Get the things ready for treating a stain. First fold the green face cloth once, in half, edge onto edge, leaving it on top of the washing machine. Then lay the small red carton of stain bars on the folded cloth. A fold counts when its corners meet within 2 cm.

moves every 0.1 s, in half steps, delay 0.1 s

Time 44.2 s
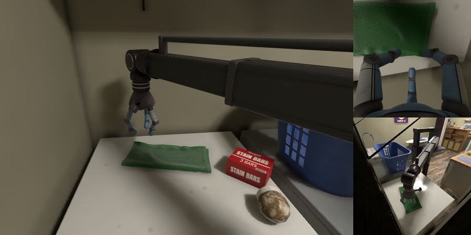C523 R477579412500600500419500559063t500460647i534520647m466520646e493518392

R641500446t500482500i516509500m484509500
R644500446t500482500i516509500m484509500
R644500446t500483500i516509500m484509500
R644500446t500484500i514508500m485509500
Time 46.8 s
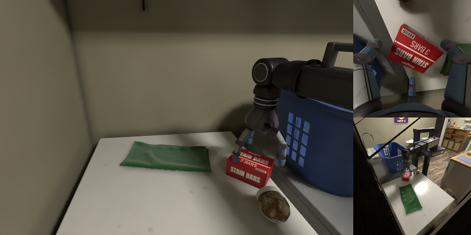C523 R564585379500600500419500559130t500426647i563536647m437537647e573523356

R500556500e499556501
R500538500e499538501
hold
hold
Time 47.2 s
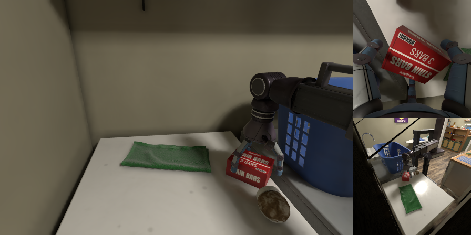C523 R564592379500600500419500559130t500426647i563536647m437537647e573530356

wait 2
Rt500505500i497499500m503498500
Ri497498500
Ri497498500m503498500
Rt500502500i497498500m503498500
Ri497498500m503498500
Rt500502500i497498500m503498500
Rt500503500i497498500m503498500
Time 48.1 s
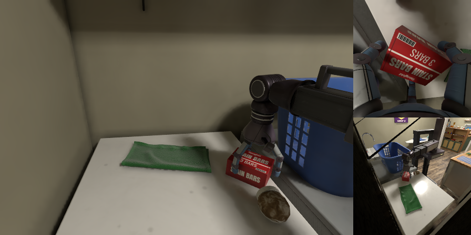C523 R564592379500600500419500559113t500435647i555532647m444532647e573530356

Ri497498500m504498500
Rt500503500i497498500
Rt500503500i497498500m504498500
Rt500503500i496498500m504498500
Rt500503500m504498500
Rt500503500i496498500m504498500
Rt500503500i501501500m499500500
Rt500503500
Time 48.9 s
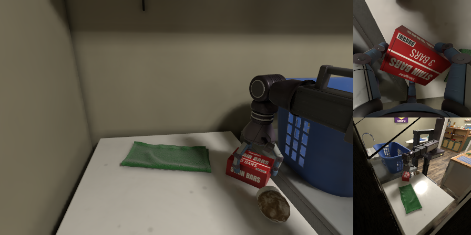C523 R564592379500600500419500559105t500440647i553530647m448530647e573530356

Rt500501500i497499500m503499500
Rt500504500i491495500m509495500
Rt500509500i486492500m514492500
Rt500510500i486492500m514492500
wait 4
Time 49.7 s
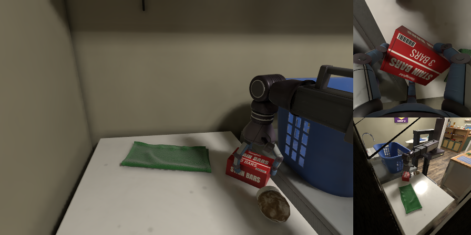C523 R564592379500600500419500559100t500442647i551528647m450528647e573530356

R500492500e499492501
R500476500e499476501
R500458500e499458501
R500444500e499446501
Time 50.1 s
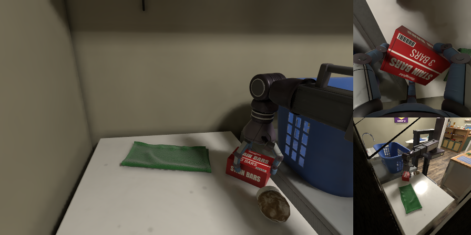C523 R564588379500600500419500559100t500442647i551528647m450528647e573528356

R500442500e499444501
R500454500e499456501
hold
hold
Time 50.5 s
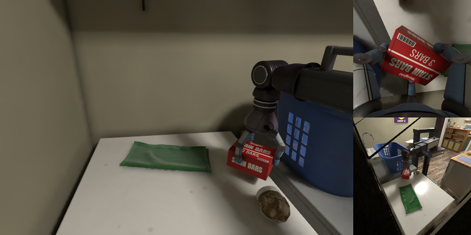C523 R564582379500600500419500559100t500442647i551528647m450528647e573520356

hold
hold
R479500508500496500500
R455498516500490500500
R420498527500484500500
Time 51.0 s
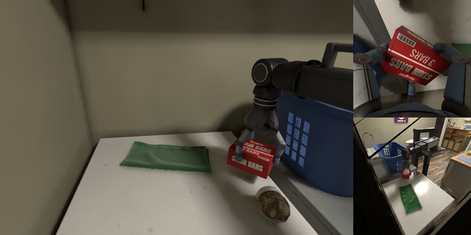C523 R563581380500600500419500558100t500442647i551528647m450528647e571520357

R395500536500478500500
R380500541500474500500
R374500544500472500500
R371500544500470500500
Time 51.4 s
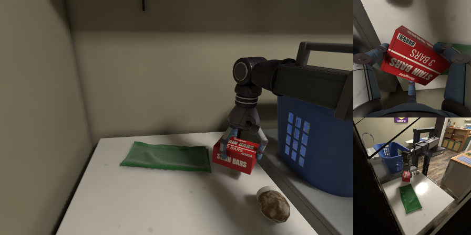C523 R547581385500600500413500549100t500442647i551528647m450528647e556520364

R371498544501470501500
R370498545501472501500
R370500545500472503500
R370500545499472501500m512492500
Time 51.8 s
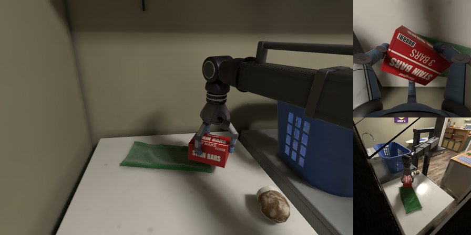C523 R525581393500600500406500533100t500442647i551528647m450528647e538520371

R371500544500472500500
R377500541500472500500
R388498538501474501500
R408498531501480501500
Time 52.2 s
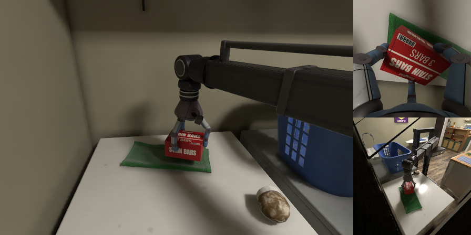C523 R508581399501600500402501520100t500442647i550528647m450527647e520520379

R430498525501484501500i488492500m513494500
R457500514
R478500506
hold
